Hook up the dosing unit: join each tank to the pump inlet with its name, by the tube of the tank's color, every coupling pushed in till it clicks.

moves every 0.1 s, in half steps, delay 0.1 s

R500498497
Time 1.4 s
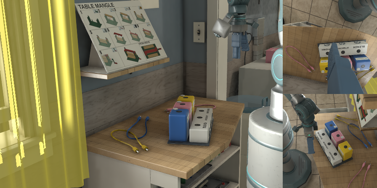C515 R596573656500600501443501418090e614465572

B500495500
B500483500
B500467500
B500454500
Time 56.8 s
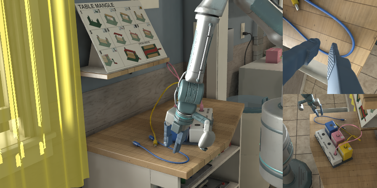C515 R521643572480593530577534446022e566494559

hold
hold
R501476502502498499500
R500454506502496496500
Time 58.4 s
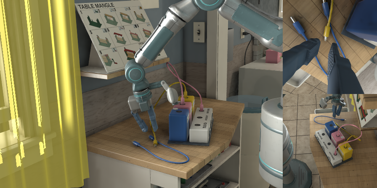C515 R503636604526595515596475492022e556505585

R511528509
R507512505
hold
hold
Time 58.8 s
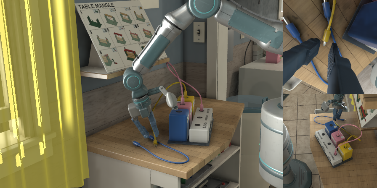C515 R504641605530594514596471495022e552511587

R501498502
R503506513
R508514525498498501500
R512524532
R513532531
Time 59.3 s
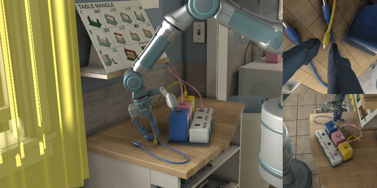C515 R505643608529595514596471495022e551512589

R514534522
R510528512
R500518506
R488512502
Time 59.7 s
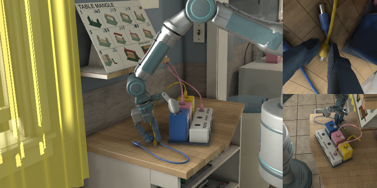C515 R507650613529595514596471496022e550516592

R487508500
R494510500
R497506500500500500500
R500504500
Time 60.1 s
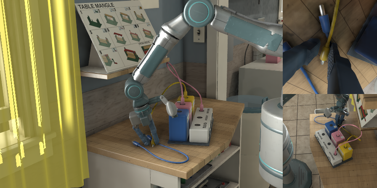C515 R504652613529595514596471496021e548519592

R500504500500500500495
hold
hold
hold
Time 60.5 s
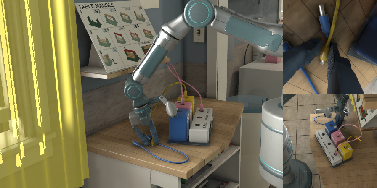C515 R504652613529595514596471496021e548520592

hold
hold
R503502500498500501484
hold
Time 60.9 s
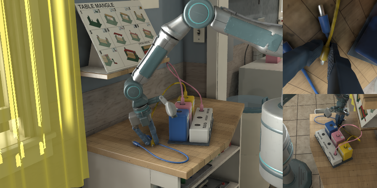C515 R504652613530594514595471496014e548520592

hold
hold
hold
hold
R503480500501500502500
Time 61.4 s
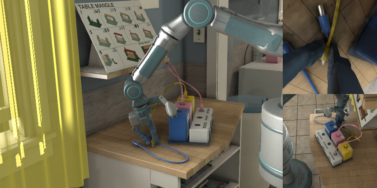C515 R504652613530594514595471496012e548520592

R504456499505498503500
R515432493520496504500
R528420484534492506500
R543416477545488507500
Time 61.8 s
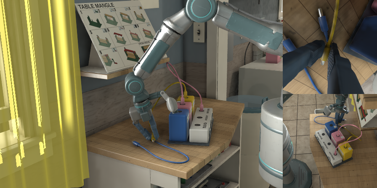C515 R505645613528594520596473495012e551513589

R556416473548486507500
R567420477551486507500
R575424486552486509500
R581432500553484510500
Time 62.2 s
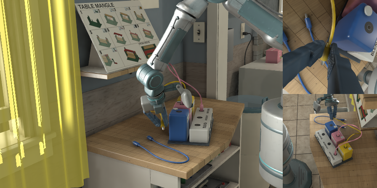C515 R515628607519584552598480497012e561497574

R584438510553484510500
R585446520554482512500
R581456528554482512500
R575470539553482513500
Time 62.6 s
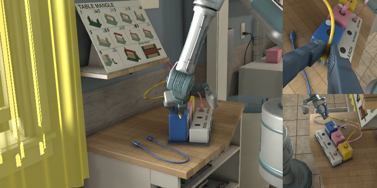C515 R532616608504559580599489503012e569490563

R567482545551482514500
R557500551549480514500
R546516551546478514500
R529534544540478513500
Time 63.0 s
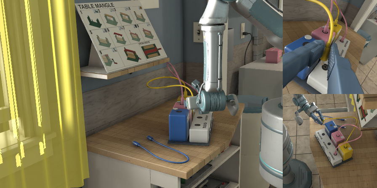C515 R546612617487526596599496515012e561500556

R514546532533480514500
R507550520521486509500
R503542510510492505500
R505524503
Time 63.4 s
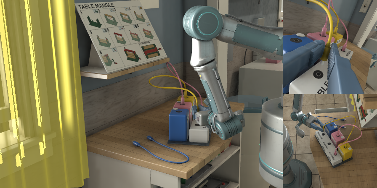C515 R550622624472502596596500528012e545529557

hold
hold
hold
R500506497
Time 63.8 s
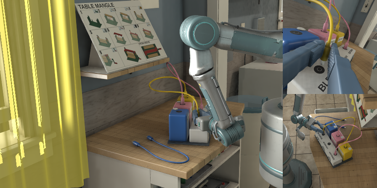C515 R550625625470500596596500530012e543534557

R499516496
R500518497
R502514499
R503514500
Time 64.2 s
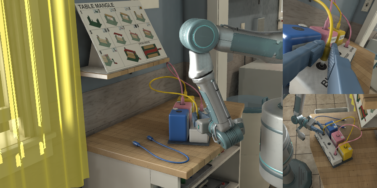C515 R550628624471500596596500529012e542537557

R503516500
R501514502500500500500
hold
hold
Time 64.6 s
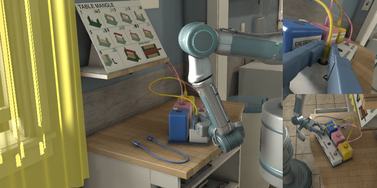C515 R550630624471499596596500529012e541540556

hold
R501500504499500498510
R502496506499500498506
R501494507
R499492508
